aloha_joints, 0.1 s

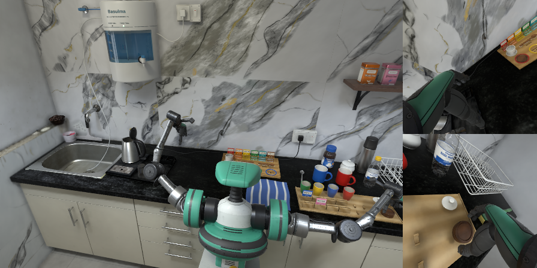R joints 140 98 -85 58 64 -77 5, 374 -823 56, 2 -2 -100, 63 -77 3, 73, tips 16 3 124, 24 90 126, 7 90 126, -10 40 66, -21 39 60. L joints 144 61 -61 85 85 -115 22, 490 365 308, 0 0 -100, -100 0 0, 96, tips 15 12 123, 21 -106 124, 4 -106 125, -13 -107 122, -28 -104 102. Torso joints 87. Base. Camera -796 -23 1010, 88 18 -45, 20 -98 -1
[2.516, 1.068, -1.067, 1.478, 1.492, -2.011, 0.385, 1.00, 0.015, 0.012, 0.123, 0.021, -0.106, 0.124, 0.004, -0.106, 0.125, -0.013, -0.107, 0.122, -0.028, -0.104, 0.102, 2.444, 1.702, -1.486, 1.005, 1.111, -1.348, 0.087, 0.76, 0.016, 0.003, 0.124, 0.024, 0.090, 0.126, 0.007, 0.090, 0.126, -0.010, 0.040, 0.066, -0.021, 0.039, 0.060, 0.087, 0.000, 0.000, 0.000]

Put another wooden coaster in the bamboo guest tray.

[2.516, 1.068, -1.067, 1.479, 1.492, -2.011, 0.385, 1.00, 0.015, 0.012, 0.123, 0.021, -0.106, 0.124, 0.004, -0.106, 0.125, -0.013, -0.107, 0.122, -0.028, -0.104, 0.102, 2.423, 1.728, -1.515, 1.035, 1.136, -1.315, 0.110, 0.76, 0.015, 0.003, 0.124, 0.024, 0.091, 0.126, 0.007, 0.090, 0.126, -0.010, 0.040, 0.066, -0.021, 0.040, 0.059, 0.087, 0.000, 0.000, 0.000]
